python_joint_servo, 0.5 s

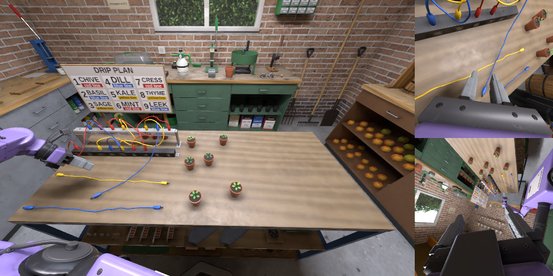R joints 152 83 94 88 98 131 -97, 311 -366 561, 37 78 -51, -89 14 -44, 94. L joints 29 116 122 81 1 -89 144, 348 611 120, 29 -49 -82, -36 -85 38, 30. Torso joints 703. Base. Head 15 42. Camera 131 22 606, 72 19 -67, 26 -97 0
right.servo_j([2.661, 1.442, 1.642, 1.534, 1.704, 2.289, -1.698])
right.gripper.move(0.094)
left.servo_j([0.498, 2.017, 2.130, 1.408, 0.010, -1.549, 2.514])
left.gripper.move(0.030)
torso.move(0.703)
base.move(0.000, 0.000, 0.000)
head.move(0.263, 0.734)

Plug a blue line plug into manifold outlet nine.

left.servo_j([0.378, 2.227, 2.271, 1.799, -0.448, -1.458, 2.586])
